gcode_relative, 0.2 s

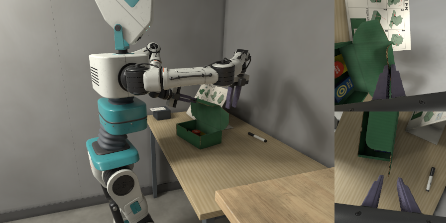R 579 -169 1023, -1 17 -99, 100 4 0, 35. L 500 58 1013, 94 -11 -31, 31 1 95, 5. Base. Camera -235 -1009 1342, 44 85 -29, 89 -46 -2

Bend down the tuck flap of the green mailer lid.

T2 G91 G1 X-1.0 Y0.6 Z-3.6 A0.1 B-0.1 C0.0 S23.6
